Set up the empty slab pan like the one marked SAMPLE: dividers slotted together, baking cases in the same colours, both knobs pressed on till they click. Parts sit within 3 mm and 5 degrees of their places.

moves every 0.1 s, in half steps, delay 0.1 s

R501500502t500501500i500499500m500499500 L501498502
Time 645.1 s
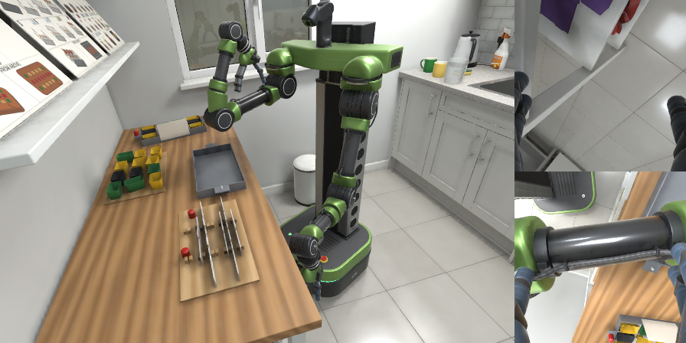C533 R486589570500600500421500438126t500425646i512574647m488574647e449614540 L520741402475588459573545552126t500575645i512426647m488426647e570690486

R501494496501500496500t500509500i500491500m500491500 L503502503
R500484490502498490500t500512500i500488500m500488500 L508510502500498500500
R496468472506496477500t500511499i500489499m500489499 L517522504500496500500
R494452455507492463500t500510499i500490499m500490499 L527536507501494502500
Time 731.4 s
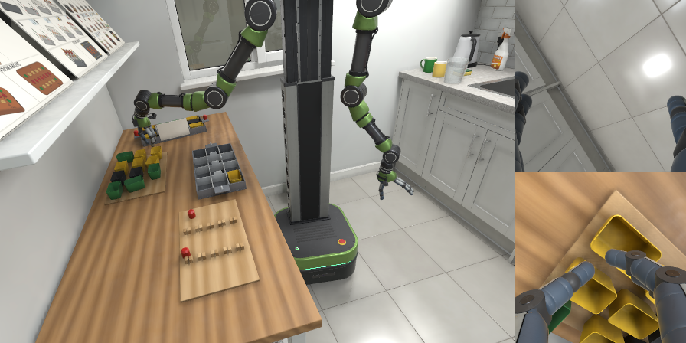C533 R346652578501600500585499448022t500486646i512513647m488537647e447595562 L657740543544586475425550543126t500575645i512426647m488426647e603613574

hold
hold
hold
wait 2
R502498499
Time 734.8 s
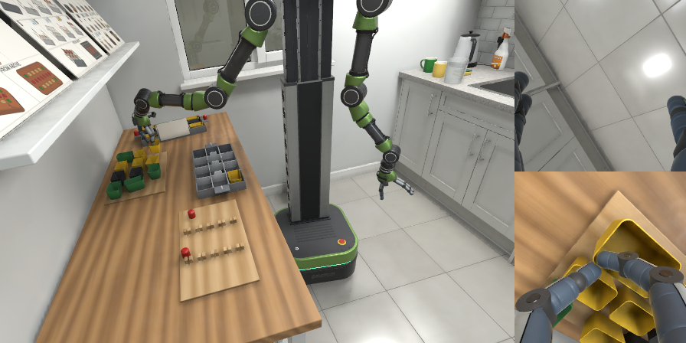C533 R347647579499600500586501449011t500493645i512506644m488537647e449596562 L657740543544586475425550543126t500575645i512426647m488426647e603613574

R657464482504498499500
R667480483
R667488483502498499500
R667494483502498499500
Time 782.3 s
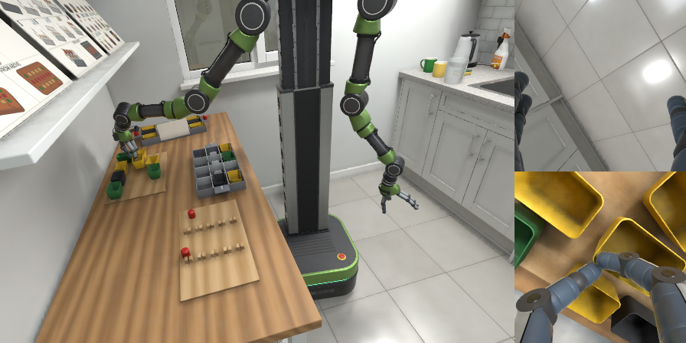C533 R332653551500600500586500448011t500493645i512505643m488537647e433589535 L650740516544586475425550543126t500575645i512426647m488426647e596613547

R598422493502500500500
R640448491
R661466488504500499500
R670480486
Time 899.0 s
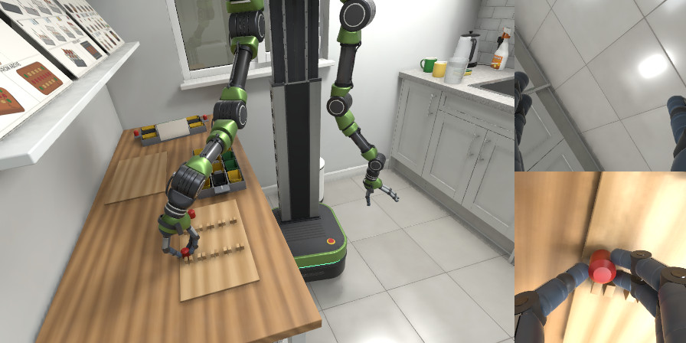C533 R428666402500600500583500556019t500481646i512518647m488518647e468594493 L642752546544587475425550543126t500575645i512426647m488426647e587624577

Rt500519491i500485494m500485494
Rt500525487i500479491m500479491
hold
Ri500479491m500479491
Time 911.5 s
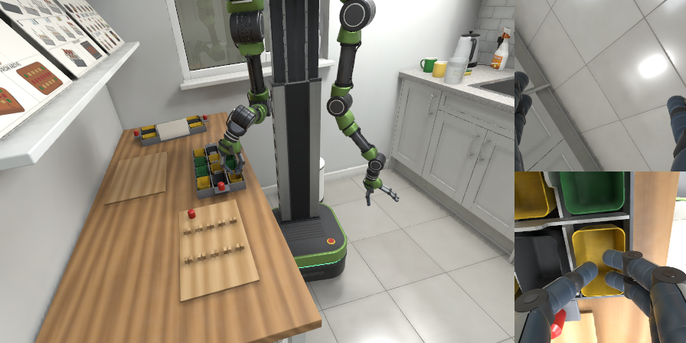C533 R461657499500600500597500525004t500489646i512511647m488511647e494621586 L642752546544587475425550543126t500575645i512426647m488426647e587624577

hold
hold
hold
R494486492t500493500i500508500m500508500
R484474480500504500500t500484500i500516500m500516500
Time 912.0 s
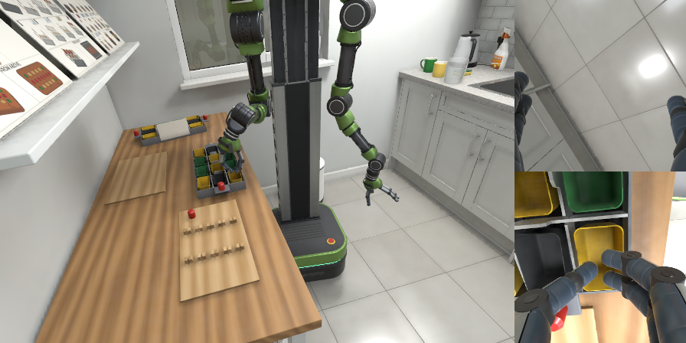C533 R461655499500600500597500525003t500489646i512510647m488509647e494622586 L642752546544587475425550543126t500575645i512426647m488426647e587624577

R462462452500510500500
R442462424500516500500t500491499
R422466399500520500500
R409472383500524500500
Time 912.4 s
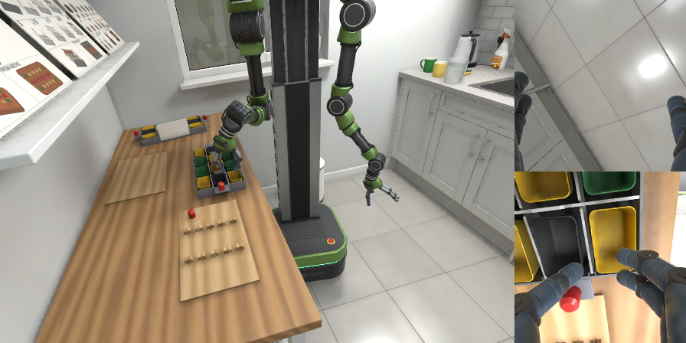C533 R455650491500600500598500519034t500474646i512525647m488524647e491625569 L642752546544587475425550543126t500575645i512426647m488426647e587624577

R401478373500526502500
R399484373500526502500
R403494376500526502500
R407506383500524502500
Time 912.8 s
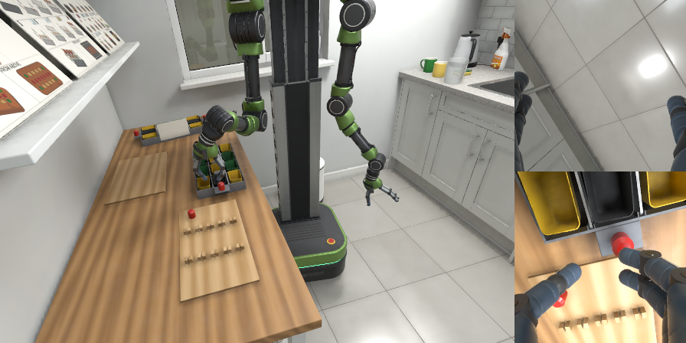C533 R441647473500600500600500506035t500473645i512526647m488525647e485625549 L642752546544587475425550543126t500575645i512426647m488426647e587624577

R417526393498522501500
R429546411498518501500
R453556439498514501500
R473554467
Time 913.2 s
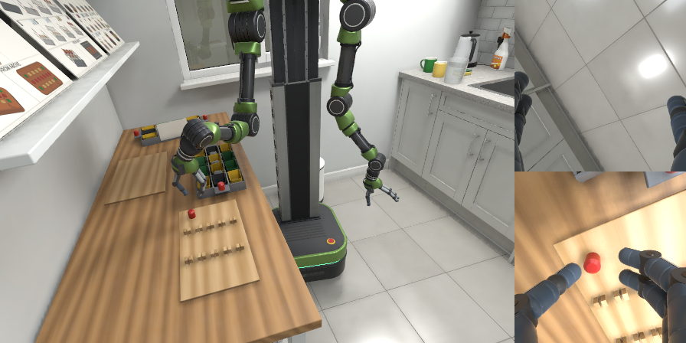C533 R426650454500600501600500493035t500473645i512526647m488525647e476619529 L642752546544587475425550543126t500575645i512426647m488426647e587624577

R491538487
hold
hold
hold
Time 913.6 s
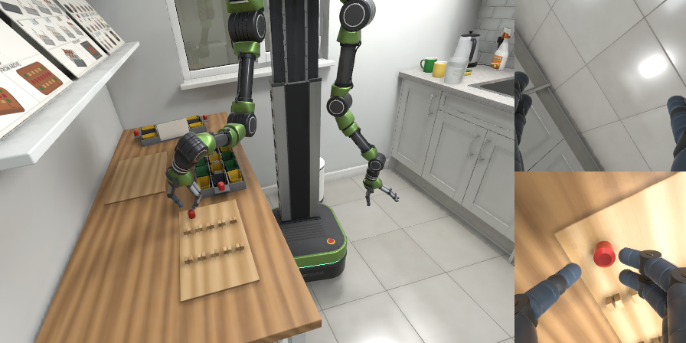C533 R423657450500600500599500490035t500473645i512526647m488525647e474618526 L642752546544586475425550543126t500575645i512426647m488426647e587624577

R501500502500500500500
hold
R502508500
R504522499
R504538499
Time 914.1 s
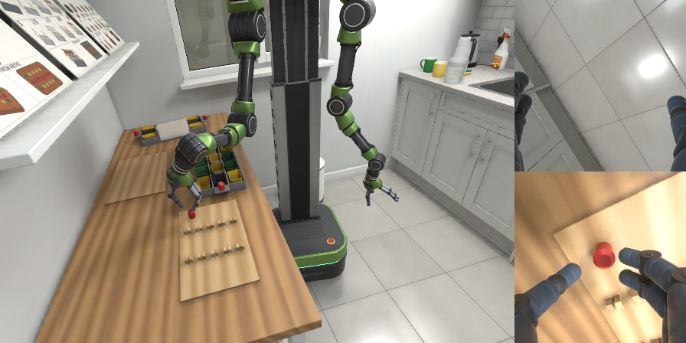C533 R423658450500600500599500490035t500473645i512526647m488525647e474618526 L642752546544587475425550543126t500575645i512426647m488426647e587624577

R504546499
R502538500
R502522500
hold
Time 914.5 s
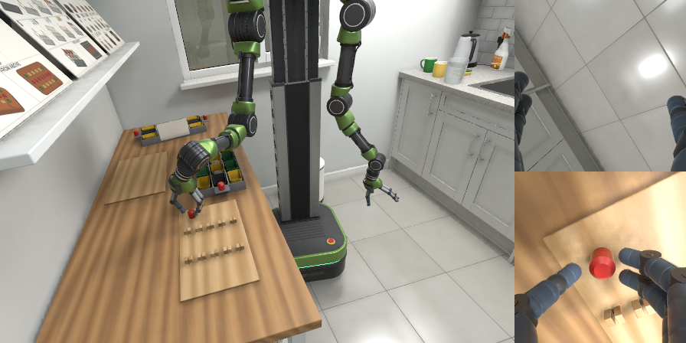C533 R423665449500600500599500490035t500473645i512526647m488525647e474618526 L642752546544587475425550543126t500575645i512426647m488426647e587624577

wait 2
R500498502
hold
Rt500504500i500494500m500494500
hold
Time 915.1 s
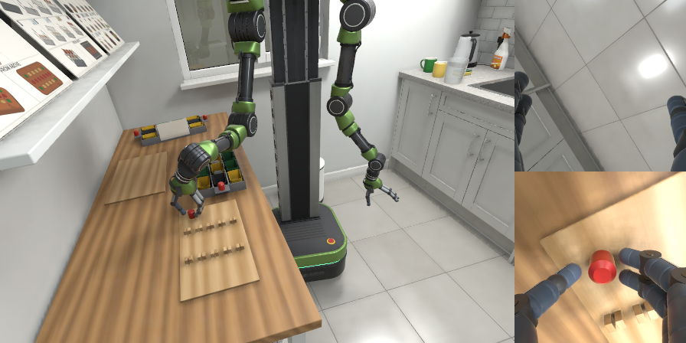C533 R423666449500600500599500490035t500473645i512525647m488525647e474618527 L642752546544587475425550543126t500575645i512426647m488426647e587624577

Rt500504501i500494500m500494500
R501498502t500504501i500494500m500494500
Rt500505500i500494500m500494500
Rt500506500i500494500m500494500
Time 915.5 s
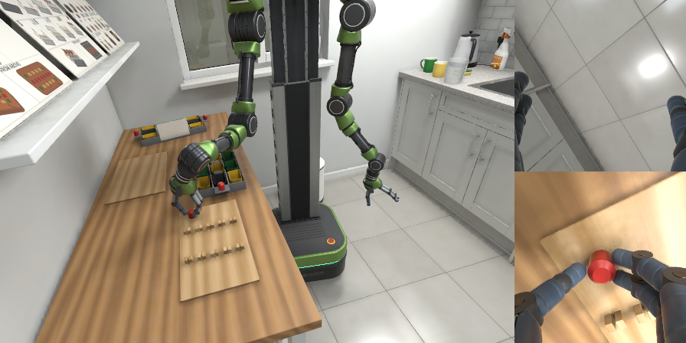C533 R423666449500600500599500490022t500479646i512518647m488517647e474618527 L642752546544587475425550543126t500575645i512426647m488426647e587624577

Rt500501500i500494500m500499500
Rt500510496i500492497m500492497
Rt500520491i500486493m500485493
Rt500527486i500480490m500479490
hold
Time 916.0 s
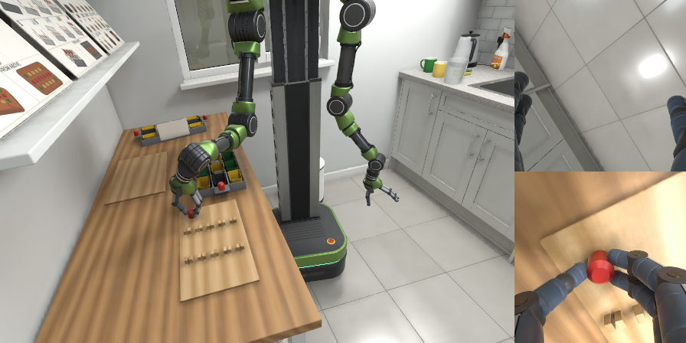C533 R423666449500600500599500490016t500481645i512515647m488515647e474618527 L642752546544587475425550543126t500575645i512426647m488426647e587624577

Rt500525488i500480491
Rm500479491
hold
R500488502
R500472502
R502450519500504500500
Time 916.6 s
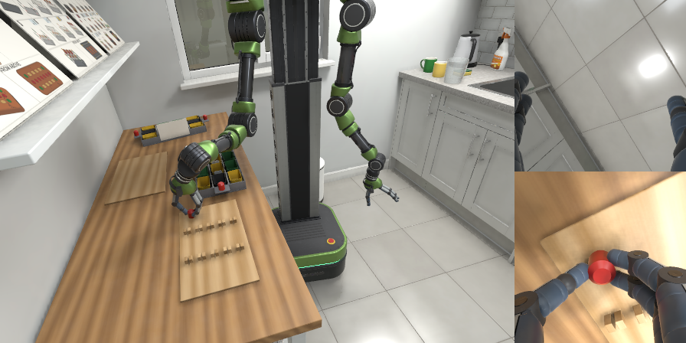C533 R423666449500600500599500490015t500483644i512515647m488515647e474618527 L642752546544587475425550543126t500575645i512426647m488426647e587624577

R502436552500512500500
R502434593502520500500
R501444630502528500500
R502458653502534500500
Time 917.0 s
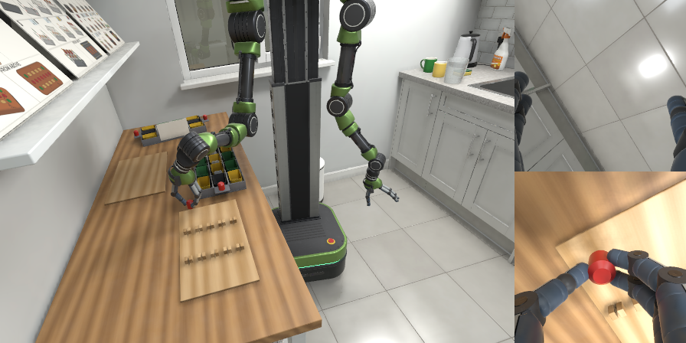C533 R423657455500600500599500485015t500483644i512515647m488515647e475619530 L642752546544587476425550543126t500575645i512426647m488426647e587624577

R502470663504538501500
R503480667504538501500
R503484667504540501500
R502486669504540501500
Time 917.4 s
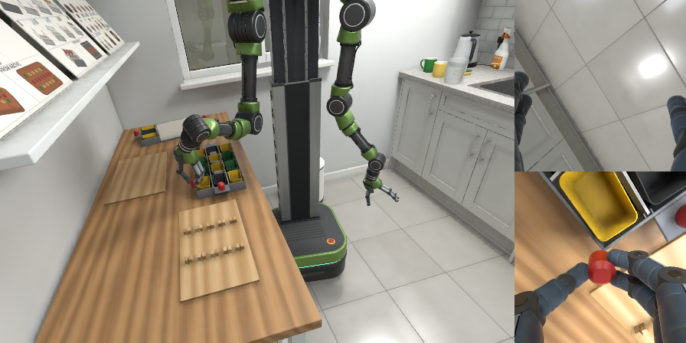C533 R423651481499600501594501466015t500483644i512515647m488515647e480624545 L642752546544586475425550543126t500575645i512426647m488426647e587624577

R502484669503540503500
R502484671503538503500
R502486671503538503500
R502486669504538501500t500523489i500479490m500479490
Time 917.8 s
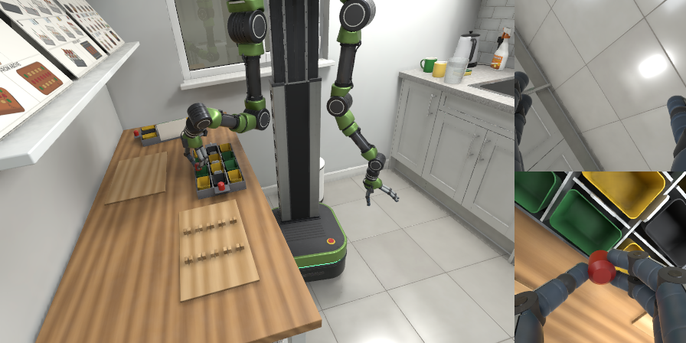C533 R423649508498600502584502446015t500483644i512515647m488515647e489625560 L642752546544587475425550543126t500575645i512426647m488426647e587624577

R502486669504540501500
R502486669505540503500
R502486669505540503500
R503488665505538503500
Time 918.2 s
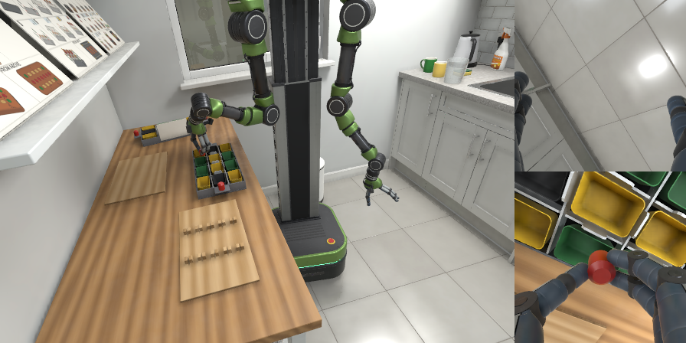C533 R424646536498600503570503429015t500483644i512515646m488515646e501624569 L642752546544586475425550543126t500575645i512426647m488426647e587624577

R504492663503538503500
R503500655503536503500
R501510646503534503500
R501522622503528503500
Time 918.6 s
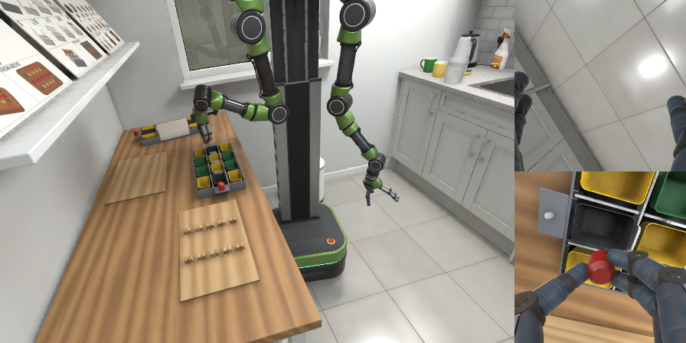C533 R424645563498600504553505415015t500482644i512515646m488515646e512622566 L642752546544587475425550543126t500575645i512426647m488426647e587624577

R499532588503520503500
R500532551
R500522525
hold
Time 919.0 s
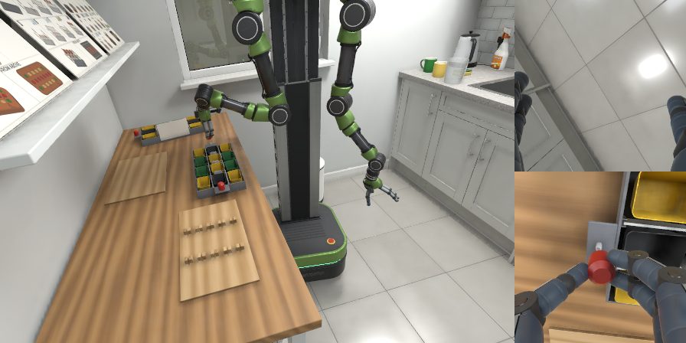C533 R424649579497600505542506409015t500482644i512515646m488515646e515622560 L642752546544587475425550543126t500575645i512426647m488426647e587624577

hold
hold
hold
R500510502495502497500
R500520502489502495500
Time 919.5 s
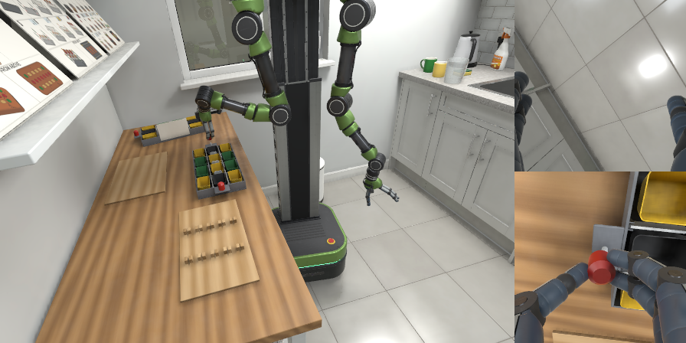C533 R424650580497600506541507409015t500482644i512515646m488515646e515621560 L642752546544587475425550543126t500575645i512426647m488426647e587624577

R500530502485502494500
R502532500487500495500
R502532500
R502530500
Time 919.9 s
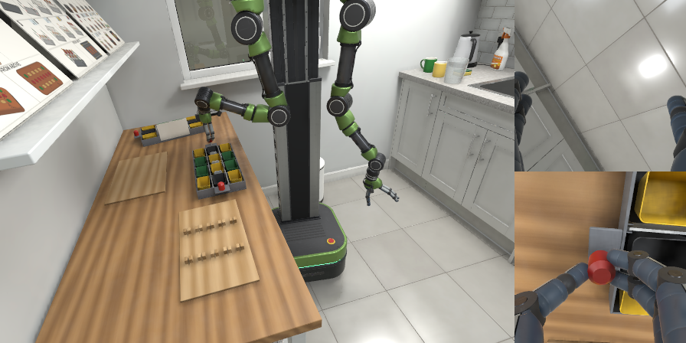C533 R424655580500600499541499409015t500482644i512515646m488515646e514622558 L642752546544587475425550543126t500575645i512426647m488426647e587624577

R500528500498500500500
R500526500
R500526500
R500530500
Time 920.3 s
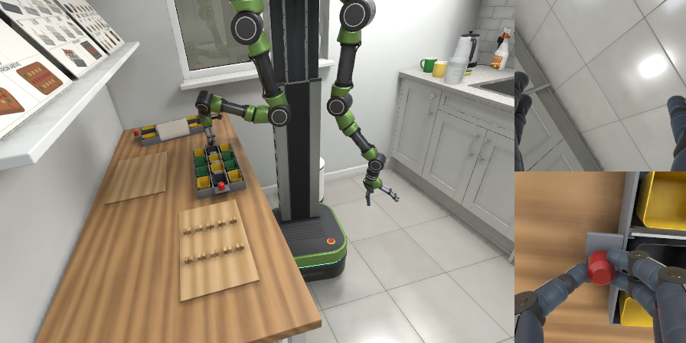C533 R424658580500600498541498409015t500482644i512515646m488515646e515621558 L642752546544587475425550543126t500575645i512426647m488426647e587624577

R500530500t500524489i500480492m500480492
hold
hold
hold
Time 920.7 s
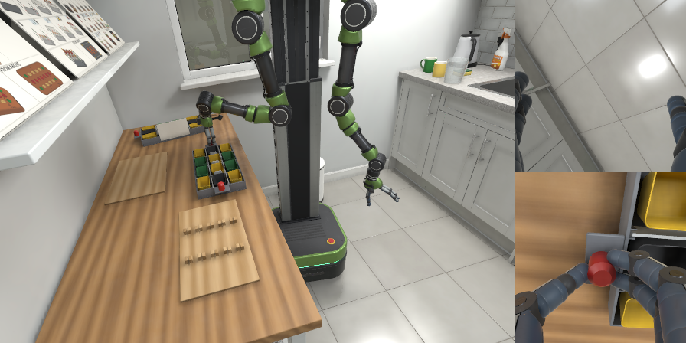C533 R424659580499600497541498409014t500483644i512515646m488515646e515621558 L642752546544587475425550543126t500575645i512426647m488426647e588624577

R500518500
R500508500
R500500500
R500494500
R500492500
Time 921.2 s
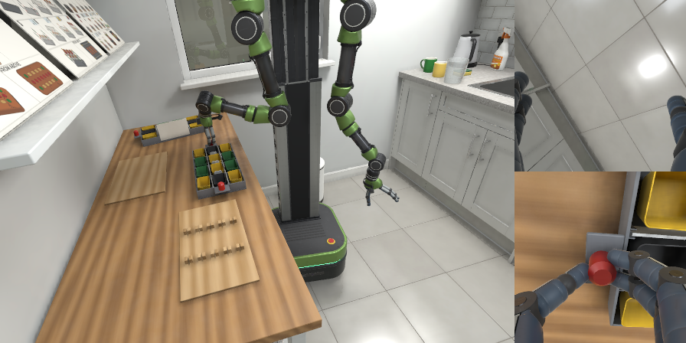C533 R424658580500600497541497409015t500483644i512515646m488515646e515622558 L642752546544587475425550543126t500575645i512426647m488426647e587624577

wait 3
R500498500t500513495i500489496m500489496
R500502502t500501500i500499500m500499500
Rt500499500i500501500m500501500
Rt500498500i500503500m500503500
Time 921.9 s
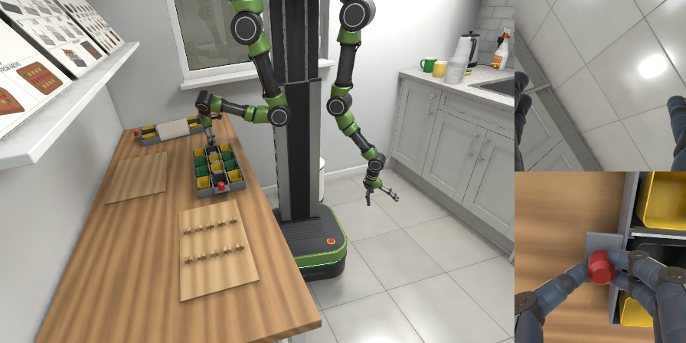C533 R424658580501600497541497409017t500482645i512516647m488516647e515622558 L642751546544587475425550543126t500575645i512426647m488426647e587624577

Rt500497499i500503499m500503499
R500502500t500493500i500509500m500509500
Rt500493501i500509500m500509500
Rt500496501i500506500m500505500
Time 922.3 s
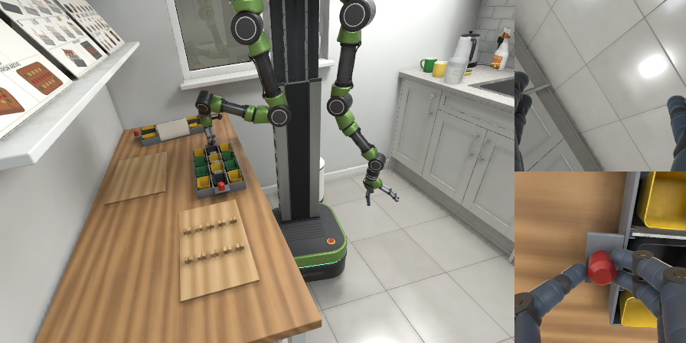C533 R424658580501600497541497409029t500476644i512522647m488522647e515622558 L642752546544586475425550543126t500575645i512426647m488426647e587624577

Ri500502500
hold
hold
R500482500t500491500i500508500m500509500
R500458500502500500500t500483500i500517500m500517500
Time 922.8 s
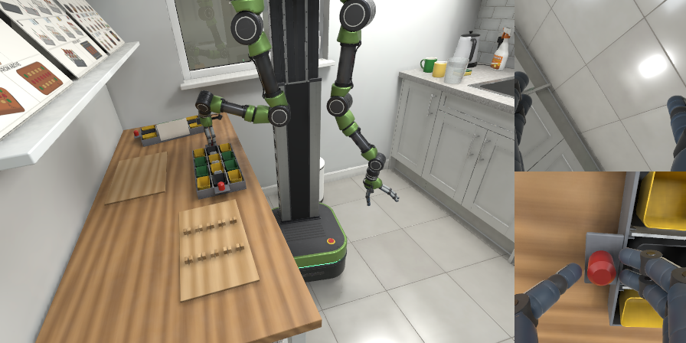C533 R424658580501600497541497409035t500474645i512526647m488526647e515622558 L642752546544587475425550543126t500575645i512426647m488426647e587624577

R500422502504500501500t500484500m500516500
R500394502
R500372502504500501500
R500368500
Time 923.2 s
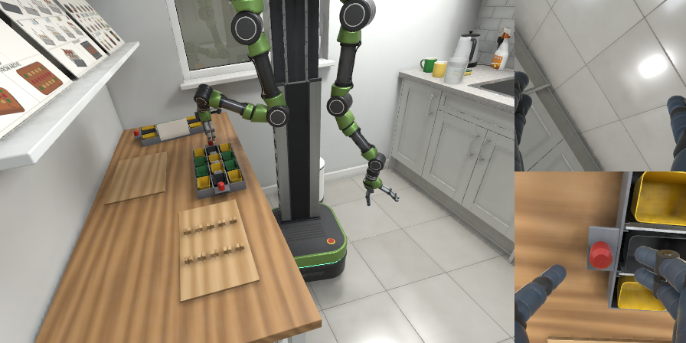C533 R424648580500600499541499409067t500457645i512542647m488542647e512622558 L642752546544587475425550543126t500575645i512426647m488426647e587624577

R500388500
R496418499500500498500
R496454501
hold
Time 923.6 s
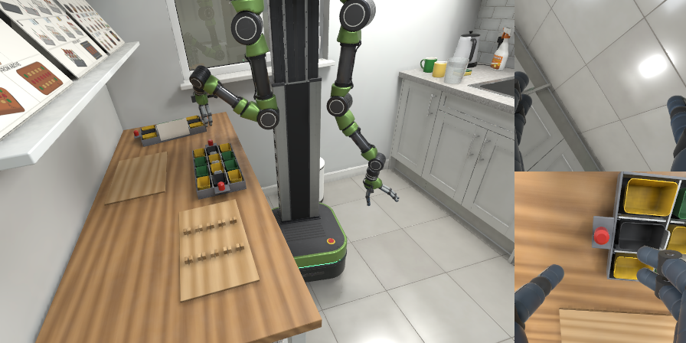C533 R424628580500600500541500409069t500456645i512543647m488543647e499625559 L642752546544586475425550543126t500575645i512426647m488426647e587624577

R500492502
hold
hold
R500500500
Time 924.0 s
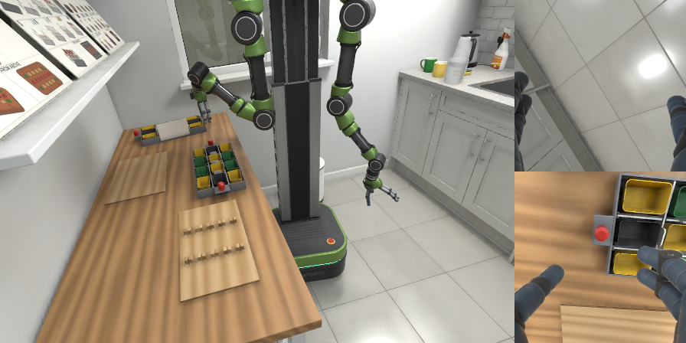C533 R424626580500600500541500409069t500456645i512543647m488543647e497625560 L642752546544586475425550543126t500575645i512426647m488426647e587624577

hold
hold
hold
hold
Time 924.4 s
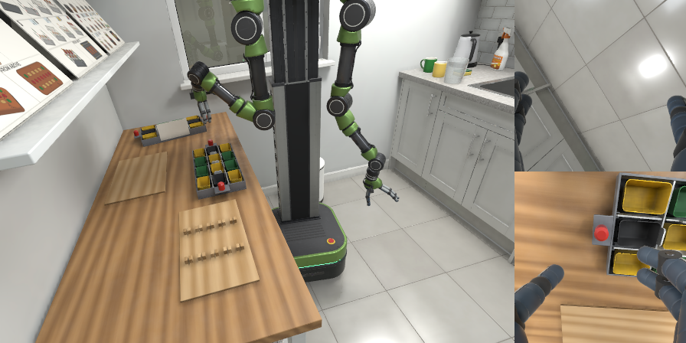C533 R424626580500600500541500409069t500456645i512543647m488543647e497625560 L642752546544586475425550543126t500575645i512426647m488426647e587624577

hold
hold
hold
hold
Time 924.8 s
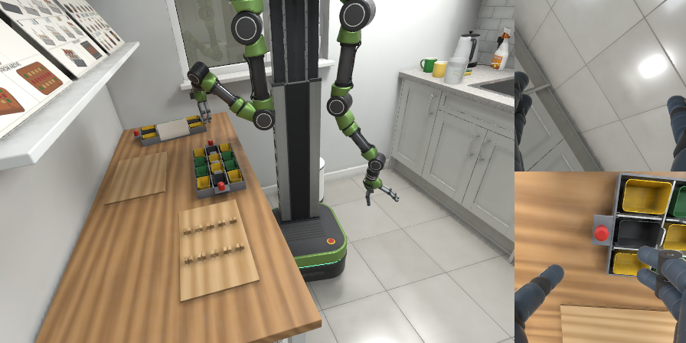C533 R424626580500600500541500409069t500456645i512543647m488543647e497625560 L642752546544587475425550543126t500575645i512426647m488426647e587624577

done
